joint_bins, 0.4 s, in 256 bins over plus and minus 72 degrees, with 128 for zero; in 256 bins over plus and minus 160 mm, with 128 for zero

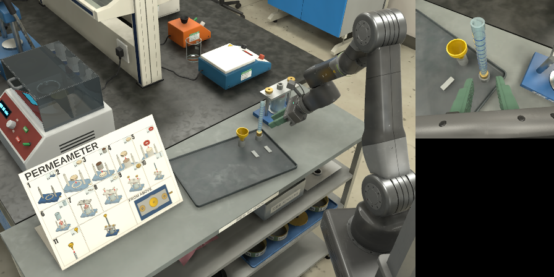R joints -16 36 97 68 36 73, 517 232 101, 28 65 -71, 93 -38 2, 34. Torso joints 478. Base. Camera -779 572 1140, 76 -6 -65, -7 -100 1

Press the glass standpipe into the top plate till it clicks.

133 135 131 152 132 104 79 128 128 128 128
